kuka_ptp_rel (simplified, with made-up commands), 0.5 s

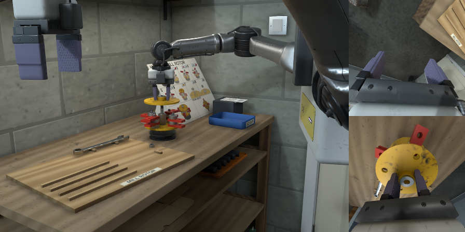R joints 110 61 -113 87 -80 84 -77, 549 -448 162, 0 0 -100, -98 -18 0, 36. L joints -32 137 37 91 129 -85 27, 515 347 352, 0 0 -100, 0 -100 0, 94. Torso joints 425. Base. Camera 214 846 404, 21 -95 -23, -98 -21 -1

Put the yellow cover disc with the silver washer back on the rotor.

R: PTP_REL {A1 -1.16, A2 0.11, A3 -0.08, A4 0.28, A5 -0.47, A6 -1.17, A7 -0.29}
R: GRIP(0.0)
L: PTP_REL {A1 -0.01, A2 0.02, A3 0.01, A4 -0.05, A5 0.01, A6 -0.01, A7 -0.02}
